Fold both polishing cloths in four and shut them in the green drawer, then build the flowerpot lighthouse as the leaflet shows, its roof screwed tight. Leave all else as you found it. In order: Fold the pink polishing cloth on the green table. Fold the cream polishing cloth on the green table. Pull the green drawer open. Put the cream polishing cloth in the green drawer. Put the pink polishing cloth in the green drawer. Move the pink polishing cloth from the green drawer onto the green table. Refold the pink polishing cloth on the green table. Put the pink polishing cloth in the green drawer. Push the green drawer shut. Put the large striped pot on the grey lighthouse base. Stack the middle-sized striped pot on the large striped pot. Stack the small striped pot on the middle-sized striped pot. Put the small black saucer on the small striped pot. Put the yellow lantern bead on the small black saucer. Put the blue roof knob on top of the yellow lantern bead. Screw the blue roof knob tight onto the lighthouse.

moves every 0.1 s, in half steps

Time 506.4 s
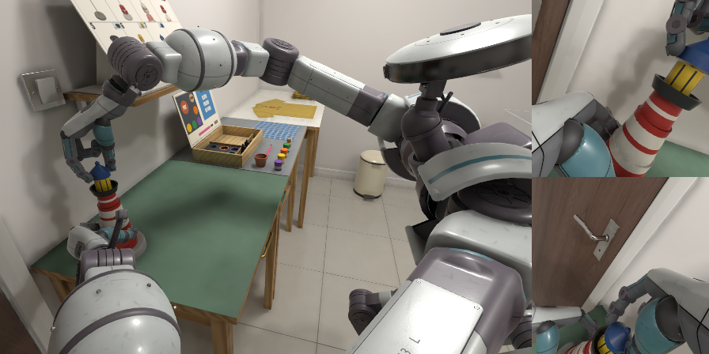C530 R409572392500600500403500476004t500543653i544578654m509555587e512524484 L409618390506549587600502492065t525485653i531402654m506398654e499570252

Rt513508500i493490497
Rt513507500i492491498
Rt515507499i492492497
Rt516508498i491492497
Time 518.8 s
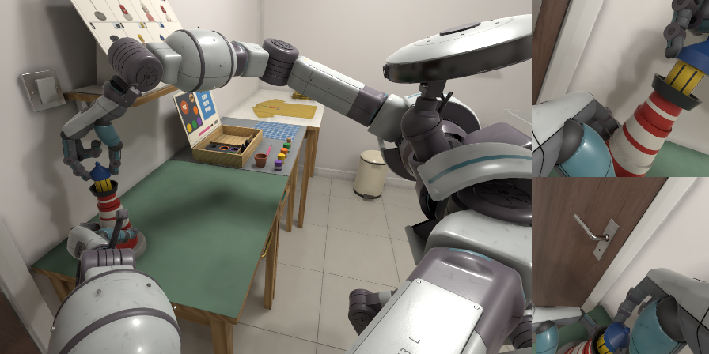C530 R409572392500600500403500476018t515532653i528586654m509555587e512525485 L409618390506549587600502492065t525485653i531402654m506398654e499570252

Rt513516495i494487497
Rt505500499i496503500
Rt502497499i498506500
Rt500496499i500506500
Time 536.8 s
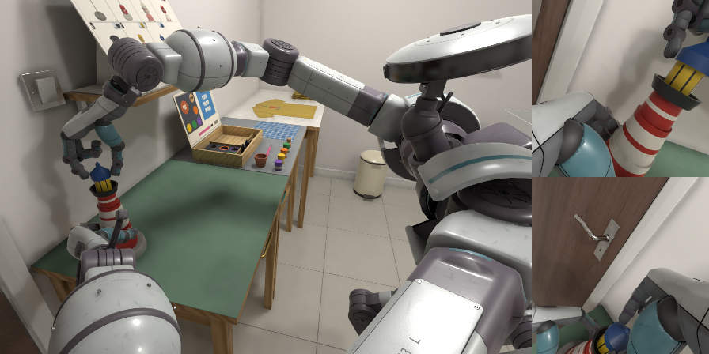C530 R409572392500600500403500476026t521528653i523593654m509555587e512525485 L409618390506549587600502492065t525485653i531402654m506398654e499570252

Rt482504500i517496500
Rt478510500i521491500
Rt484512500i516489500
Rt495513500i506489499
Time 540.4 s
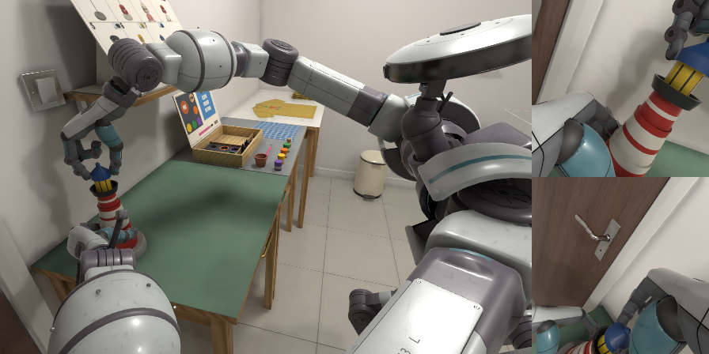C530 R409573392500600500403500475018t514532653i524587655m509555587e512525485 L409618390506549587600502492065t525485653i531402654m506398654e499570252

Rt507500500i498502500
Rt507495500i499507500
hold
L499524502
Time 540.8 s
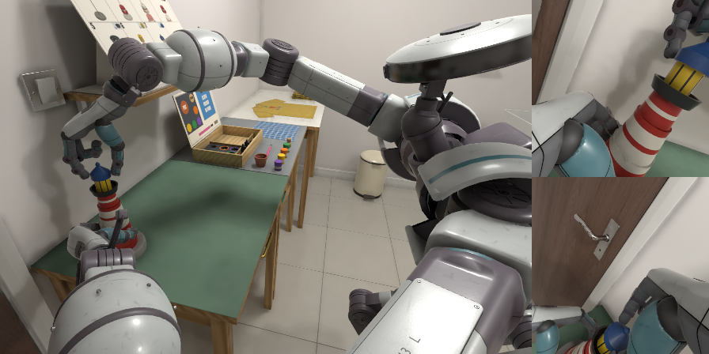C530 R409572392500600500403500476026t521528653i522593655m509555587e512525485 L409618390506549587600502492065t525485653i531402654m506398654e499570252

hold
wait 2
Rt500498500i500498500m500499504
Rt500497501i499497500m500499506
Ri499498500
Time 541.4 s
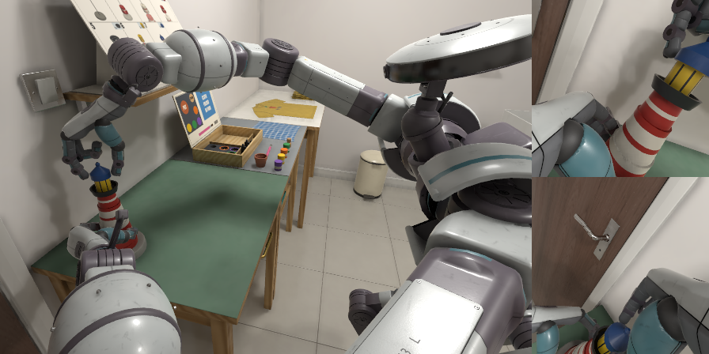C530 R409572392500600500403500476027t521526653i522592655m509554590e512525485 L409618390506549587600502492065t525485653i531402654m506398654e499570252

R496506501
R496508501t500501500
Rt500505500i500497500
Rt500506500i500495500
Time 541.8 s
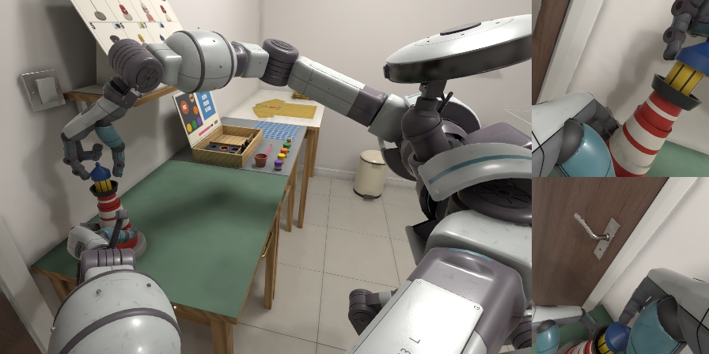C530 R409573392500600500403500476027t521525653i522591655m509554593e512525485 L409618390506549587600502492065t525485653i531402654m506398654e499570252

hold
Rt500505500i500499500
Rt500501500i500498500
Rt501511498i502488498m500500498
Rt502521495i503478495m500499496
Rt502527492i504473492
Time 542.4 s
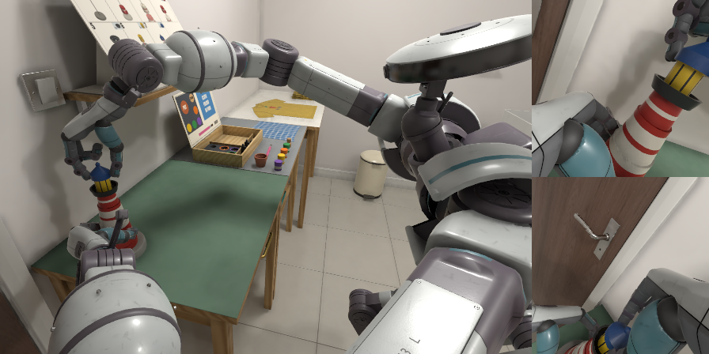C530 R409573392500600500403500476020t522531653i522588655m509554591e512525485 L409618390506549587600502492065t525485653i531402654m506398654e499570252

Rm500500496
Rt502527492i504473492m500500496
Rm500500496
Rm500500496
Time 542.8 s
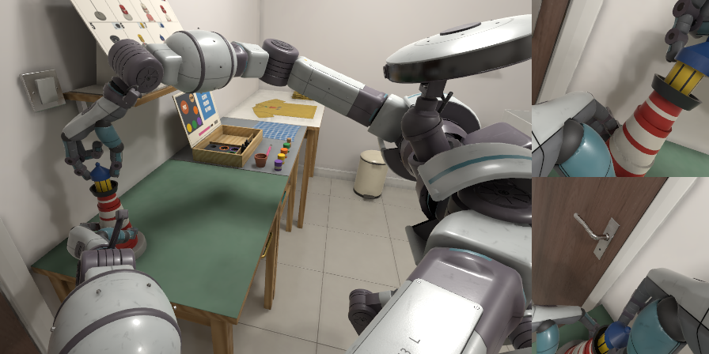C530 R409573392500600500403500476019t521531653i522587654m509554586e512525485 L409618390506549587600502492065t525485653i531402654m506398654e499570252

Rm500500496
R496504499500506500500
R496504499500518500500m500500496
R496504501500526500500e500478484
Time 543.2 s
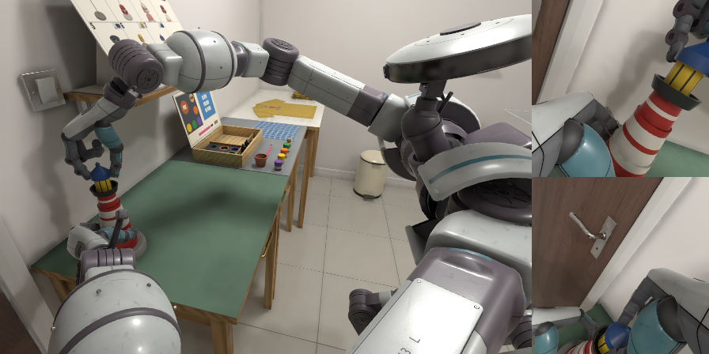C530 R409573392500600500402500482018t520531653i522587654m509554582e512524484 L409618390506549587600502492065t525485653i531402654m506398654e499570252

R496504501500528500500
R496502501500528500500t505527492m500502498
R494502501502528500500
R494502501502528500500t508527492
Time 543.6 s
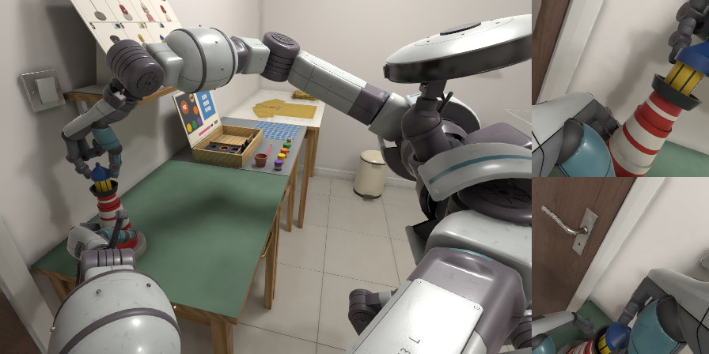C530 R409573392500600500400500503018t517532653i522586654m509556579e511520480 L409618390506549587600502492065t525485653i531402654m506398654e499570252

R496502501502528500500e497480474
R496502501500530500500
R496502501500530500500t511527492
R496502501502524500500
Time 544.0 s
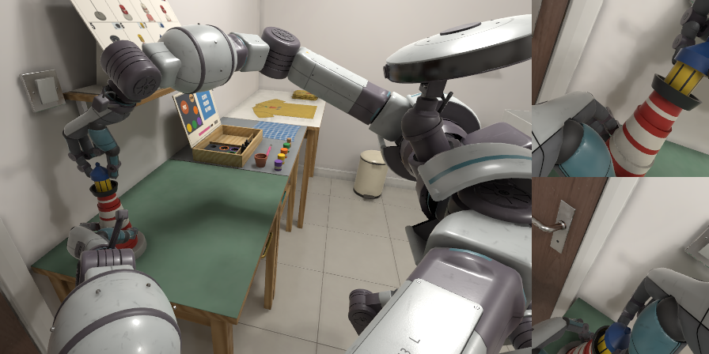C530 R409573392500600499403500523019t516532653i523586654m509556578e511517475 L409618390506549587600502492065t525485653i531402654m506398654e499570252

R496502501502518500500
R496502501502514500500
R496502501500510498500
R496502501500510498500t512527492i503475493
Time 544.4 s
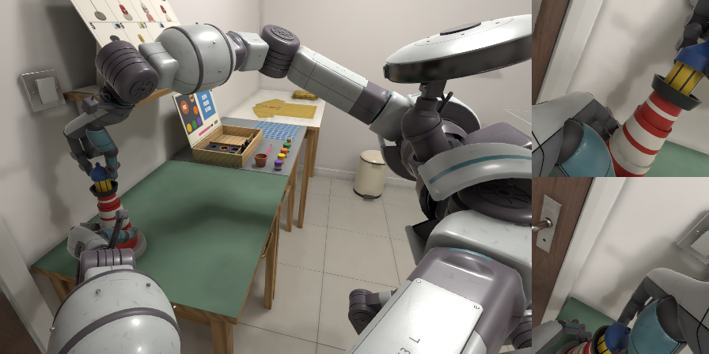C530 R409573392500600500405500532019t516532653i523586654m509556578e510516472 L409618390506549587600502492065t525485653i531402654m506398654e499570252

R496502501500512500500e498490484
R496502501502512500500
R496502501502512500500t513528492
R496502501500512500500
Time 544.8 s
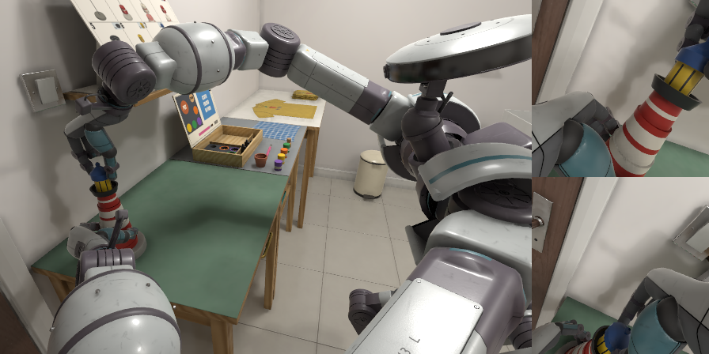C530 R409573392500600500408500539019t517532653i522586654m509556578e510515470 L409618390506549587600502492065t525485653i531402654m506398654e499570252

R496502501500512500500
R496502501500512500500
R496502501500512500500
R496502501500516498500
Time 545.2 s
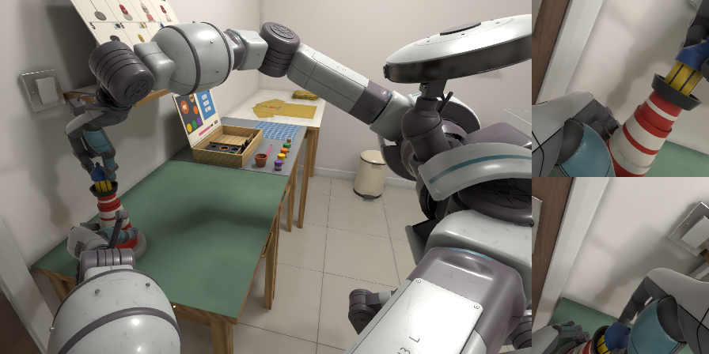C530 R409573392500600500411500545019t519531653i522586654m509556578e509515468 L409618390506549587600502492065t525485653i531402654m506398654e499570252

R496502501501524498500
R496502501502530500500e495490464
R496502501500532500500
R496502501500530500500
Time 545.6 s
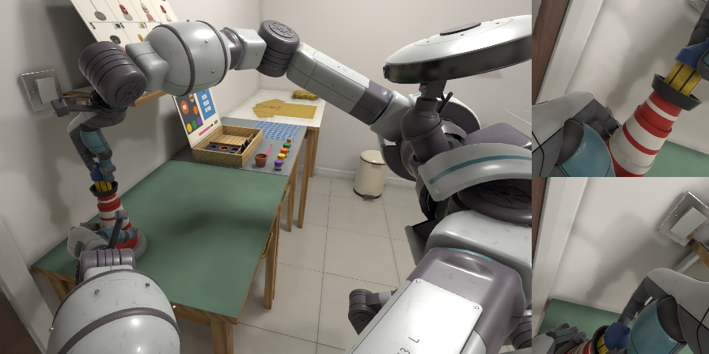C530 R409573392500600499420500560019t519531653i522586654m509556578e508514463 L409618390506549587600502492065t525485653i531402654m506398654e499570252

R494502501502530500500
R496502501502532500500t512528491i503476493
R496502499502532500500
R493502498500530500500e494496460
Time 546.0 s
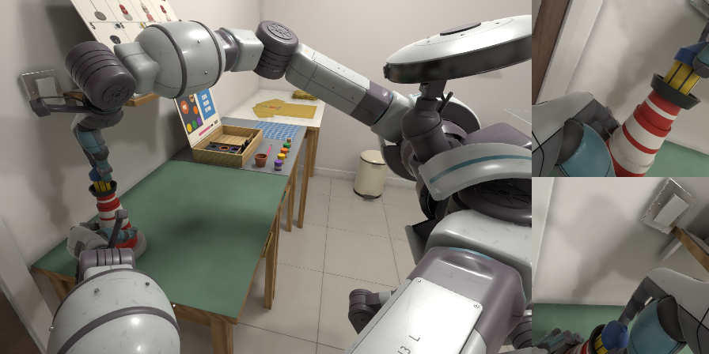C530 R410573392500600500435500576018t521532653i523585654m509556578e506514456 L409618390506549587600502492065t525485653i531401654m506398654e499570252

R493502498500528500500
R493502498500530500500e489512464
R493502498502530500500e481532468
R491502498502522500500
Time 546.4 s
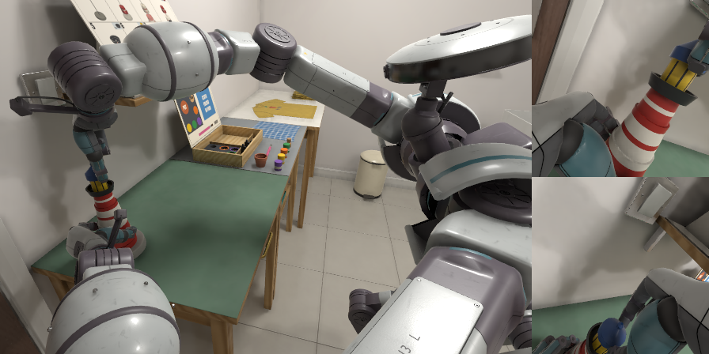C530 R410573392500600500452500588014t523535652i523583654m509556578e504517450 L409617390506549587600501492065t527483653i531400654m506397654e499569252

R491504498500510500500
hold
hold
R496504501
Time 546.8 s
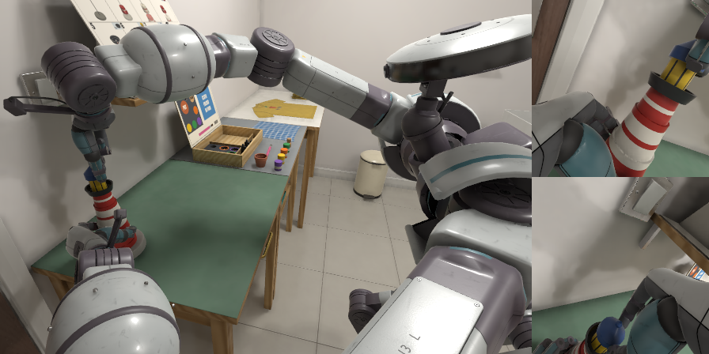C530 R410573392500600500456500590014t523535652i523583654m509556578e504518449 L409617390506549587600501492065t527483653i531400654m506397654e499569252

Rt508523493
hold
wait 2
Rt504513497i501488497
Rt500501500i500499500
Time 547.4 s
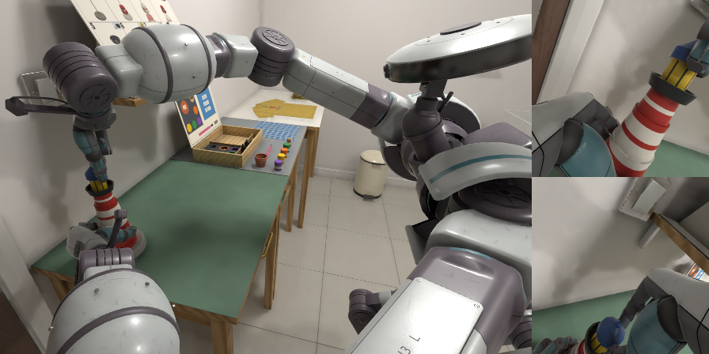C530 R410573393500600500456500590014t523535652i523583654m509556578e504518449 L409618390506549587600502492065t527483653i531400654m506397654e499570252

Rt500499500i500501500
hold
Rt502500500i500501500
hold
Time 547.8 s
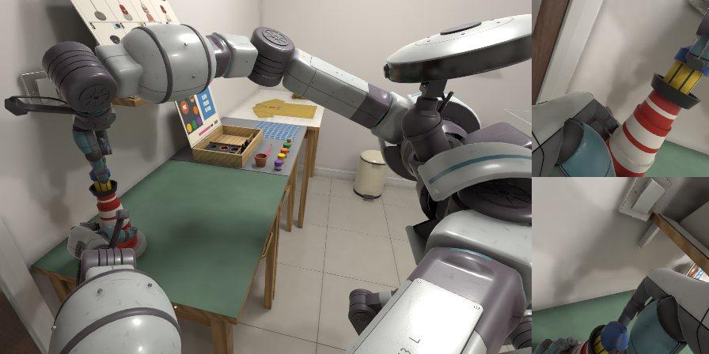C530 R410573392500600500456500590022t521529653i522587654m509556578e504518449 L409618390506550587600502492065t526484653i531401654m506397654e499571252

Rt503500499i500502499
Rt502493500i499508500m500499506
Rt502491500i499510500m500498509
Rt501491500m500499510 L500524500
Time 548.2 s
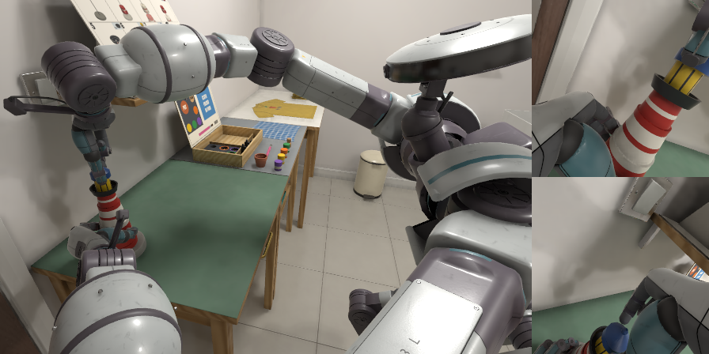C530 R410573392500600500456500590031t523523653i521595654m509554585e504518449 L409618390506549587600502492065t526484653i531401654m506397654e499571252

R496504499t499497500i500502500m499500508
Ri500498500m499500506
hold
Rm500500502
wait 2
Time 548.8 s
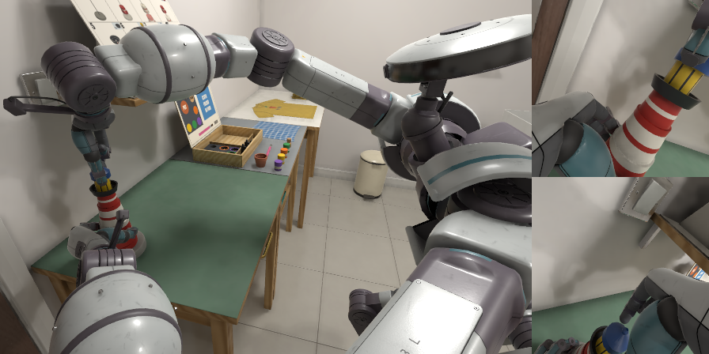C530 R410573392500600500456500590033t522521653i521594654m508554592e504518449 L409618390506549587600502492065t526484653i531401654m506397654e499571252

R494504500500490500500
R493504498500480498500t500504500i501496500m500500499
R494504500500472498500t499501500i500499500m500500501
R496504499500466500500t499502500i500498500m500500501
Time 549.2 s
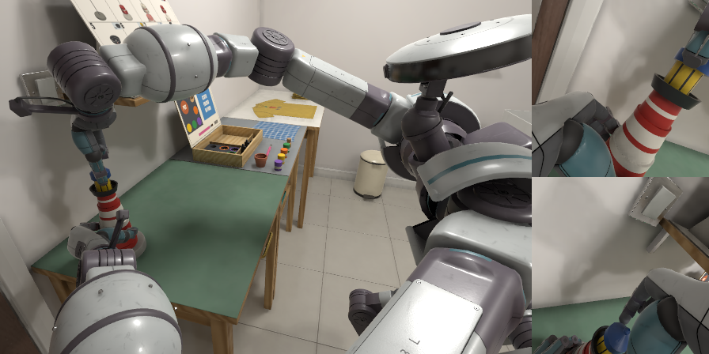C530 R409573392500600500445500583030t522523653i522592654m508554592e504518452 L409618390506549587600502492065t526484653i531401654m506397654e499571252

R496504501500462500500t499500500i499501500m500500501e511492543
R496504501500462500500
R496504501498462499500
R496506499498462499500
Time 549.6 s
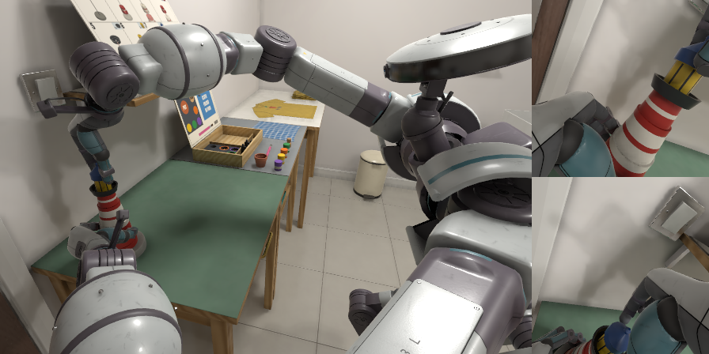C530 R409573392500600501424500565030t521523653i522593654m508554593e506517461 L409618390506549587600502492065t526484653i531401654m506397654e499571252

R494504501498462499500e511502543 L500526500
R496502501498462499500
R496502501498462500500
R496504501500464500500
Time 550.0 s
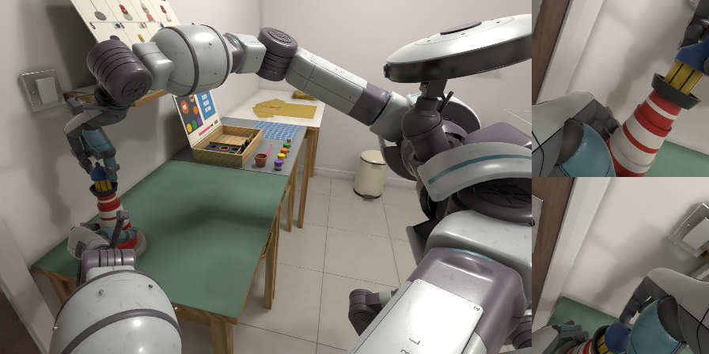C530 R409573392500600500408500540030t521523653i522593654m508554593e508518470 L409618390505549587600502492065t526484653i531401654m506397654e499571252

R496504501500470500500
R496504499498480499500
R494506500498490499500
R494504501
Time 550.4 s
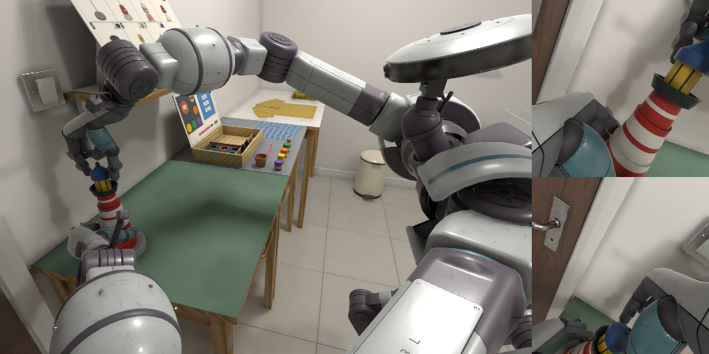C530 R409573392500600500403500525030t521523653i522593654m508554593e509520474 L409618390506549587600502492065t526484653i531401654m506397654e500571252

hold
hold
hold
R498504500t500501500i500499500
Rt500504500i500496500
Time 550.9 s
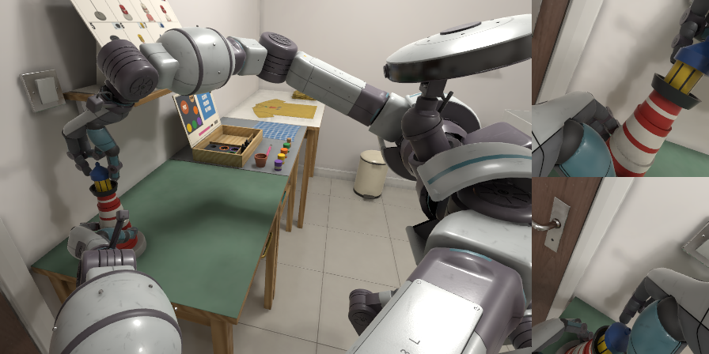C530 R409573392500600500403500525030t521523653i522593654m508554593e509521475 L409618390506549587600502492065t526484653i531401654m506397654e500571252

R496504501
Rt500504500i500496500
R496504501t500503500i500496500
Rt500503500i500496500
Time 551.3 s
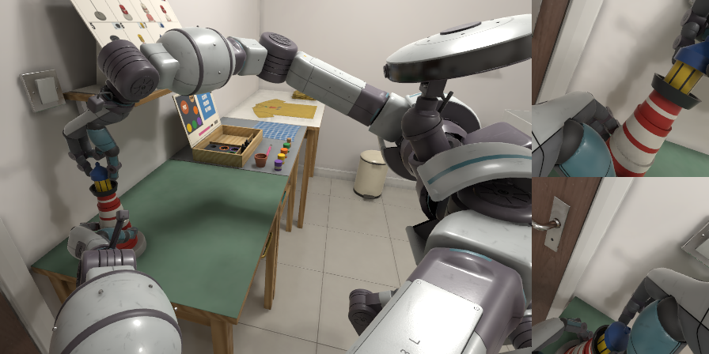C530 R409573392500600500403500525023t521528653i522589655m508554593e509521475 L409618390506549587600502492065t526484653i531401654m506397654e500571252

Rt500503500i500499500
Rt500503500i500501500
Ri500496499
Rt501512497i502485497m500500497
Rt502522494i504475494m500499496
Rt502525493i504473493
Rt502525493m500500496
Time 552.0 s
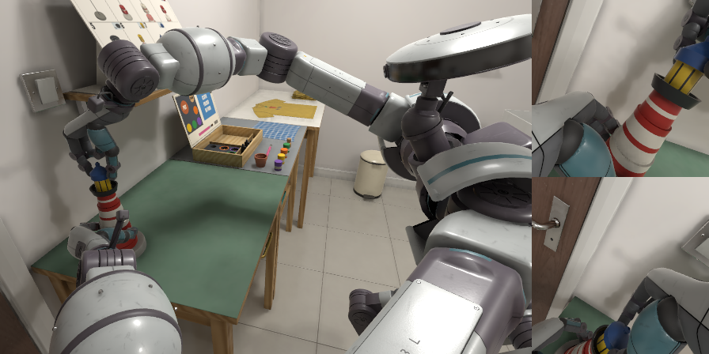C530 R409573392500600500403500525019t521531653i523586654m509553590e509521475 L409618390506549587600502492065t526484653i531401654m506397654e500571252

Rm500500496
Rm500500496
Rm500500496
hold
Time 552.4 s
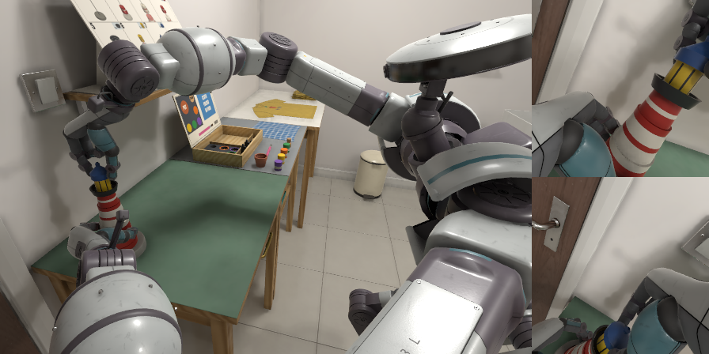C530 R409573392500600500403500525019t521531653i522586654m509554585e509521475 L409618390506549587600502492065t526484653i531401654m506397654e500571252

Rm500500496
R496502499500506500500
R496502499500514500500m500500497e498488482
R495502497500518500500
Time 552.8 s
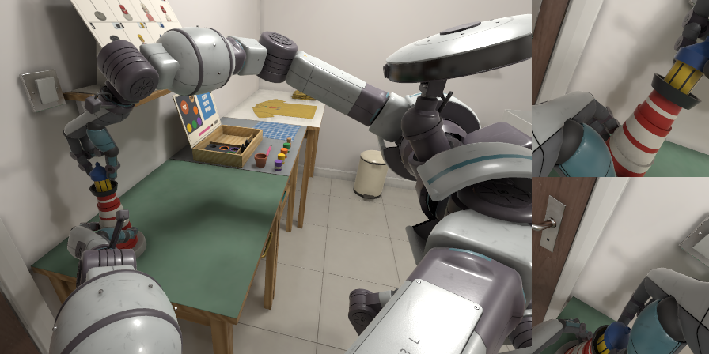C530 R409573392500600500405500530019t520531653i522586654m509554581e509520474 L409618390506549587600502492065t526484653i531401654m506397654e500571252

R496502499500520500500t504525493m500501498
R496502501502520500500
R496502501502520500500
R496502499500518498500t507525493m500501499
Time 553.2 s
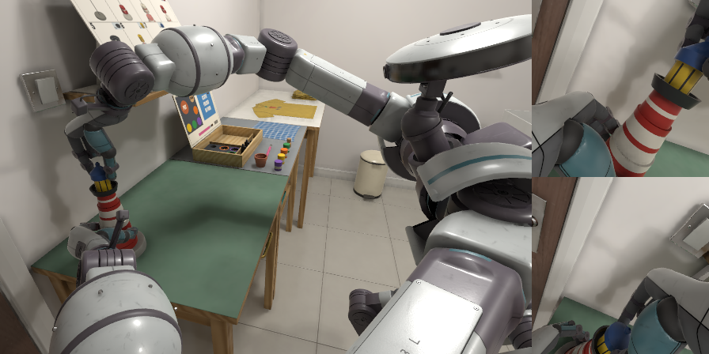C530 R409573392500600500410500543019t518531652i523586654m509555579e508518470 L409618390506549587600502492065t526484653i531401654m506397654e500571252

R496502501500518498500
R496502501500520500500
R496502499502520500500e498490476
R496502499502516500500t509525493
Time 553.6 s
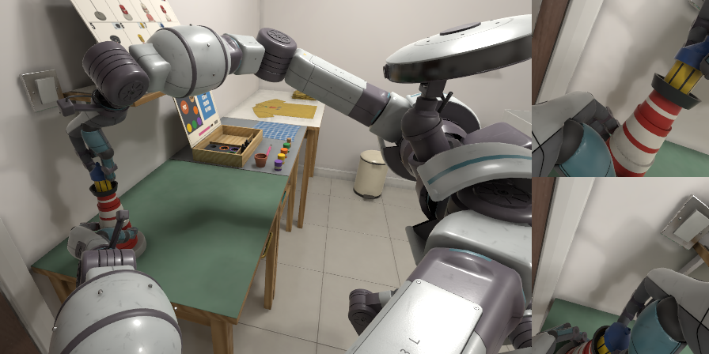C530 R409573392500600500416500555019t517531652i523585654m509555578e507518466 L409618390506549587600502492065t526484653i531401654m506397654e500571252

R496502501502510500500
R496502501500508498500t511525493
R496502501500508498500
R498502499500508500500
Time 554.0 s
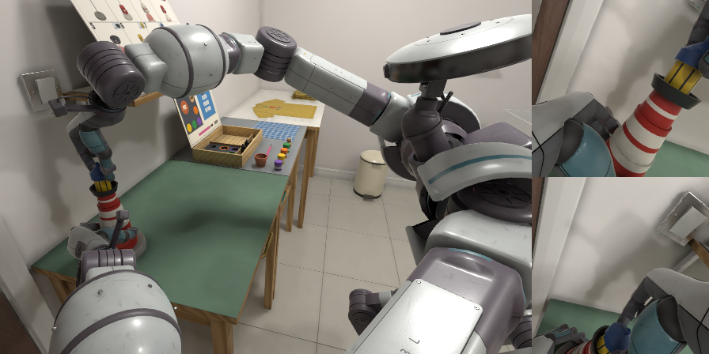C530 R409573392500600500419500559019t517531652i523585654m509555578e507517464 L409618390506549587600502492065t526484653i531401654m506397654e499571252

R498502499500508500500
R496502501500508500500
R496502501500508500500t512526493i503476493
R496502501502508500500
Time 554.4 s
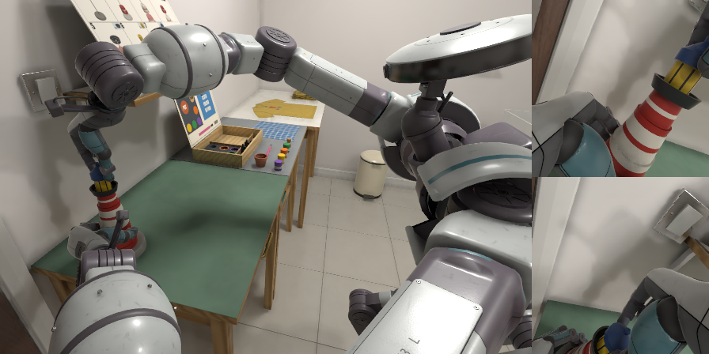C530 R409573392500600500422500563019t517531652i523585654m509555578e507517463 L409618390506549587600502492065t526484653i531401654m506397654e499571252

R496502501501508498500
R496502499500510498500
R496502499500510500500
R498502500500508500500t513526493
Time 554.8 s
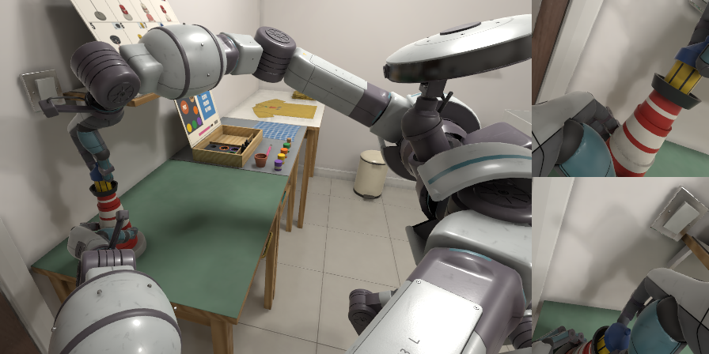C530 R409573392500600500425500566019t517531653i523585654m509555578e506517461 L409618390506549587600502492065t526484653i531401654m506397654e499571252

R498502500500508500500
R496504501500498500500
hold
hold
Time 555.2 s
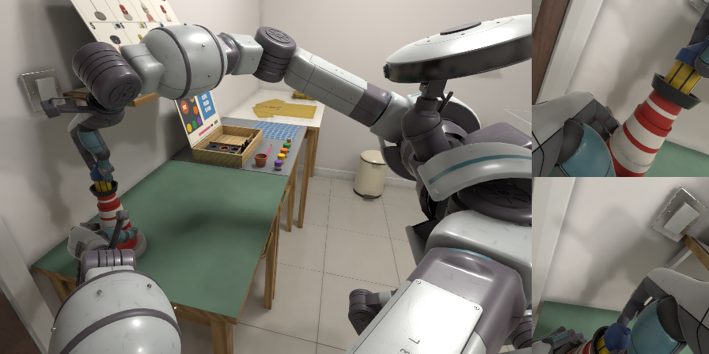C530 R409573392500600500424500565019t519531653i524585654m509555578e506517462 L409618390506549587600502492065t526484653i531401654m506397654e499571252

hold
Rt513526492i502477493
R496502499500508500500
R496502499500514500500
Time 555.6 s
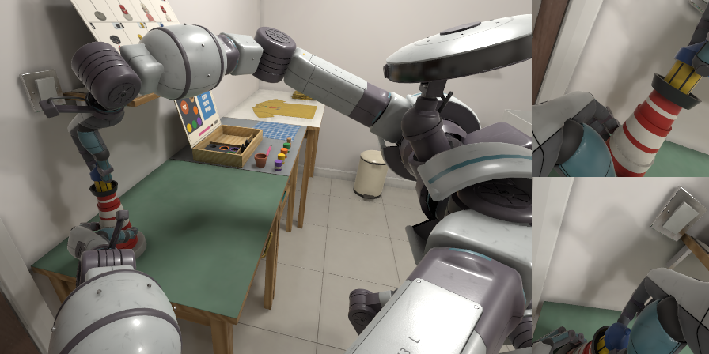C530 R409573392500600500426500567020t521530653i523585654m509555578e506517461 L409618390506549587600502492065t526484653i531401654m506397654e499571252

R496502501500518500500
R496502501500518500500
R496502501501516498500
R496502501501514498500
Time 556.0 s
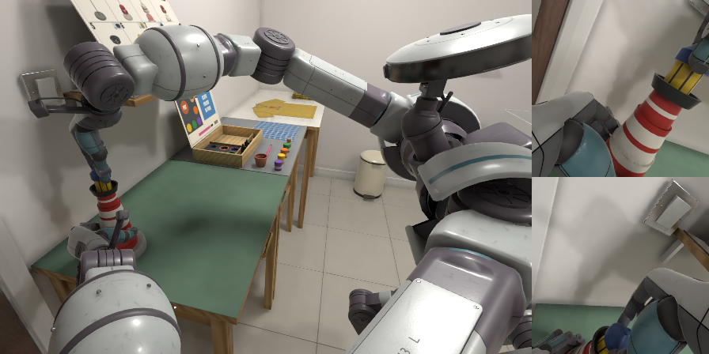C530 R409573392500600500433500574020t521530653i523585654m509555578e505518458 L409618390506549587600502492065t526484653i531401654m506397654e499571252

R496502499500510500500
R496504501500496500500
hold
hold
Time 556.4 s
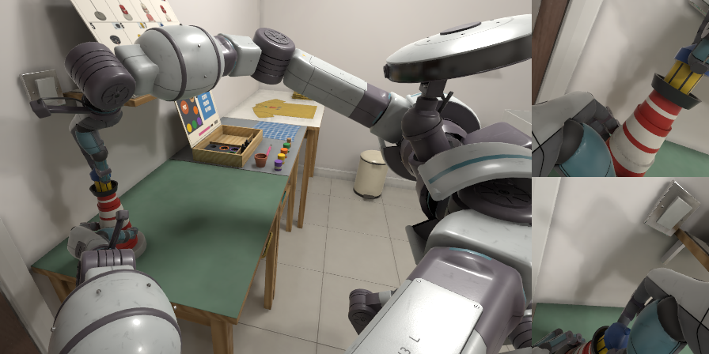C530 R409573392500600500431500572020t523530653i523585654m509555578e505518458 L409618390506549587600502492065t526484653i531401654m506397654e499570252

hold
hold
Rt505514497i501488497 Lt499486498i499510499m500505499
Rt500499500i500499500 Lt501500500i500501500m500501500
Ri500501500 Lt500501500i500499500m500499500
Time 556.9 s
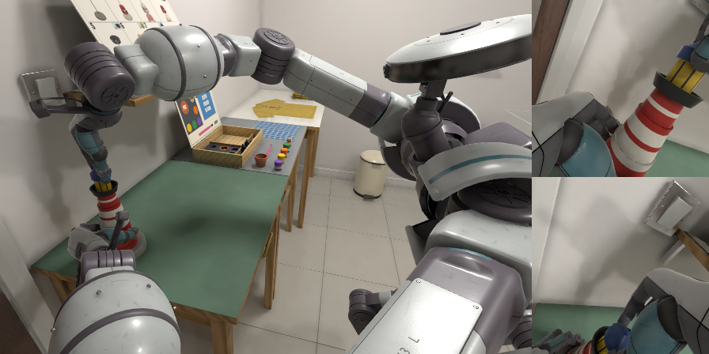C530 R409573392500600500431500573022t521528653i522586654m509555578e505518458 L409619390506550587600501492068t528486653i532399654m507396654e499571252

hold
Rt501501500i500501500 Lt498500500i499500500m499500500
Rt501500500i500501500 Lm499499500
Rt501496500i499505500m500500501 Lt498504500i500496500m499495500
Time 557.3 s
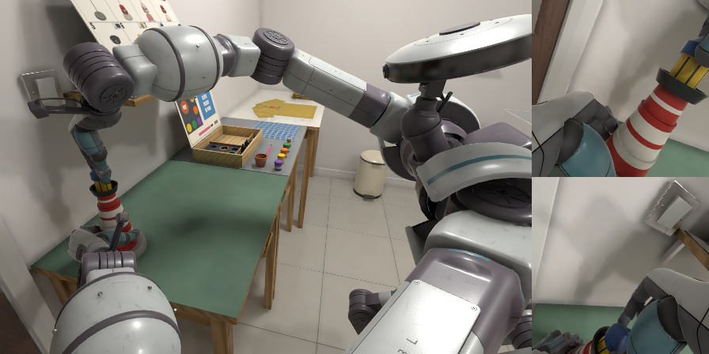C530 R409574392500600500432500573024t522527653i522587654m509555578e505518458 L409620390506550586600501493071t527488653i531398654m507394654e499571252

Rt501493500i499510500m500499507 Lt496508500i499491500m499491501
Rt500492500i499507500m500498509 Lt495511500i499487500m499488501
Rt500496500m500499511 Lt496507500i499492500m499492500
Rt499499500 Lt498502500i499498500m500499500
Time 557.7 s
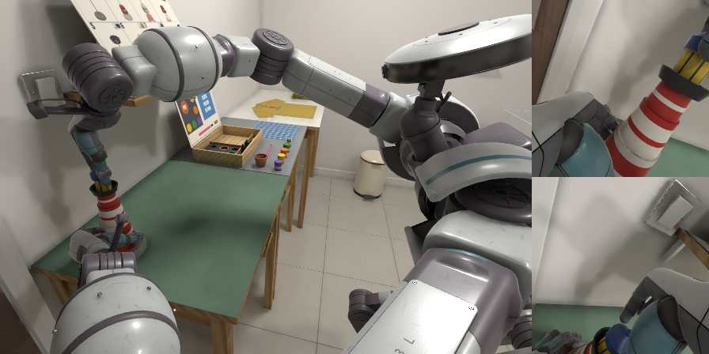C530 R408574392500600500432500573034t522520653i521595654m509554589e505518458 L409621390506550586600500493093t522498653i530386654m506382655e499572252

Rt499501500m500501505 Lm500504500
Lm500505500
Rm500500502
R502488500m500500501 L497494488t500502500i500498500m500499500
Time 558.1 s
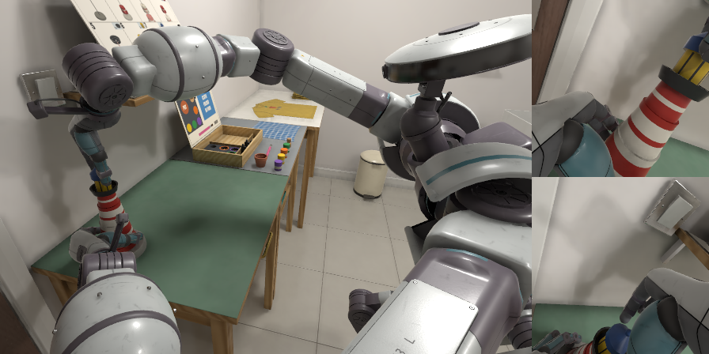C530 R409574392500600500432500573034t521520653i521595654m509554592e505518458 L409621390507550586600500493089t522497653i530387654m506387655e499571252

R504466499 L496480470m500499500
R514450497 L497468449e522460474
R529444491 L498460436e532472465
R548452486e519464510 L497458431e541496459
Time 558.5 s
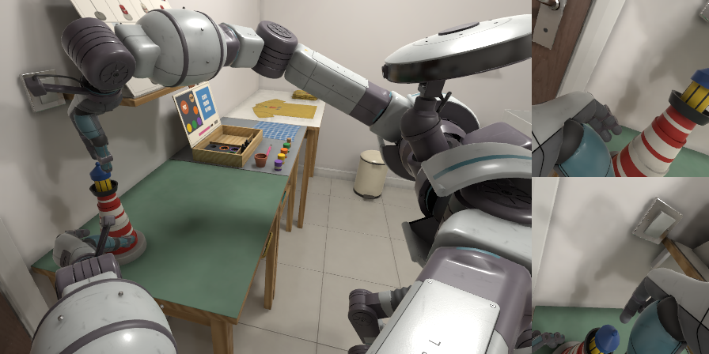C530 R413563391500600500432500573034t521520653i521595654m509554593e507514458 L408614378506550586600500493092t521498653i530386654m506386655e504565247

R569472480e521466519 L496454427
R583488479e519474526 L497456431
R589496477e517480525 L497466447
R579496480e515480519 L497478466
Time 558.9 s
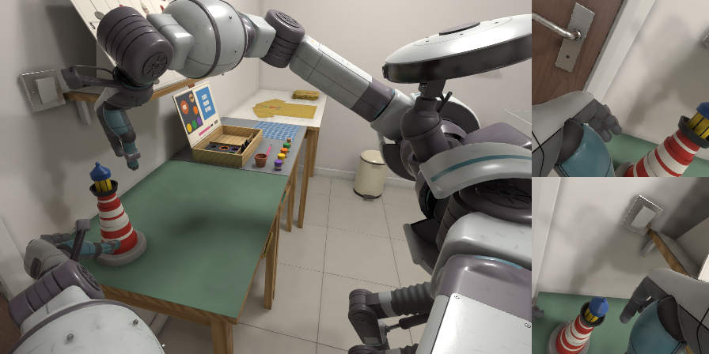C530 R431560386499600500432499573034t521520653i521595654m509554593e511507463 L407606365506550586600500493092t521498653i530386654m506386655e512566239

R560498485e511486510 L498492484
R538498488e507490504
hold
R504500499
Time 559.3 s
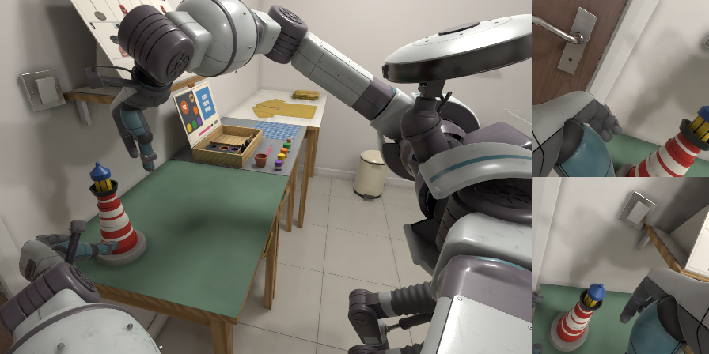C530 R437560384500600500432500573034t521520653i521595654m509554593e513505465 L407605364506550586600500493092t521498653i530386654m506386655e513566238

hold
hold
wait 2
R502500500
hold
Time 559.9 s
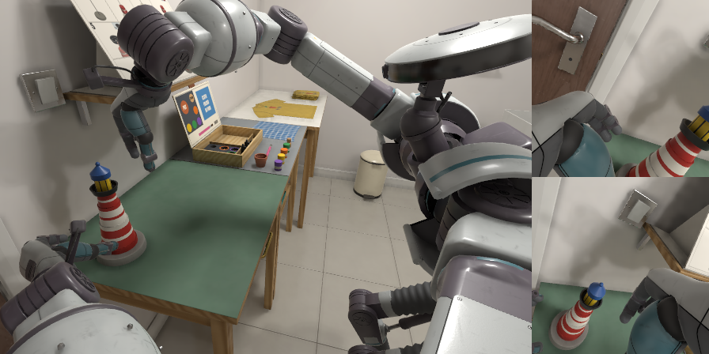C530 R438560384500600500432500573034t521520653i521595654m509554593e513505465 L407605364506550586600500493092t521498653i530386654m506386655e513566238

hold
hold
hold
hold
